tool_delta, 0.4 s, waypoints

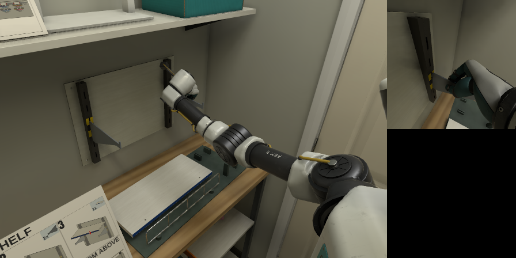R -42 501 1064, -35 84 42, 58 -16 80, 0, tips 16 38 124, 21 52 126, 5 49 125, -12 47 121, -28 49 109. Base. Camera 830, 2 53 85, 100 -4 0

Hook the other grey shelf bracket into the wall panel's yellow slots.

R501499508500501500500t501519493i499490496m500494497r500500500l500500500 B500500500
